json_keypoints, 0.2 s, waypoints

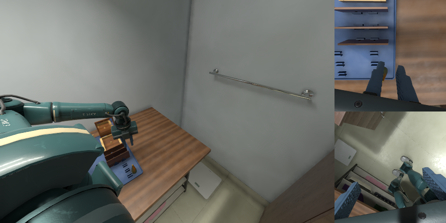R 370 -278 419, -1 -1 -100, -76 -65 1, 110. L 293 481 138, 0 0 -100, 89 -45 0, 22. Base. Head 40 34. Camera 97 57 623, 63 53 -56, 64 -77 0
{"right": {"points": [370.6, -277.4, 539.2, 419.4, -236.3, 418.6, 320.1, -320.2, 419.9]}, "left": {"points": [293.3, 480.9, 257.6, 312.0, 471.9, 137.6, 274.6, 491.0, 137.7]}, "base": [0.0, 0.0, 0.000], "head": [0.699, 0.593]}

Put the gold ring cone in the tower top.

{"right": {"points": [370.5, -277.3, 539.7, 419.4, -236.1, 419.1, 320.1, -320.1, 420.3]}, "left": {"points": [268.8, 438.3, 243.6, 284.6, 424.8, 123.6, 253.4, 452.9, 123.7]}, "base": [-0.2, 0.0, 0.000]}
